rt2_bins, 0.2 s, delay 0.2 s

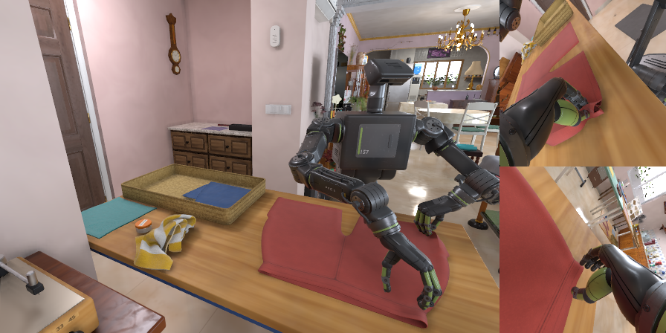R 686 -134 847, 27 -14 -95, 46 89 0, 50, tips 15 14 124, 21 79 125, 4 80 126, -12 80 122, -27 82 110. L 357 102 817, 0 0 -100, 29 96 0, 1, tips 14 -37 125, 22 -52 126, 3 -54 126, -13 -48 122, -28 -49 109. Base. Camera 1159 -437 1295, -95 -9 -31, -9 100 -1

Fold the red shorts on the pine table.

0 128 128 124 128 128 128 121 128 128 128 128 128 128 128 128 128 128 128 128 128 128 128 128 128 128 128 128 128 255 128 128 128 128 128 128 128 128 128 128 128 128 128 128 128 128 128 128
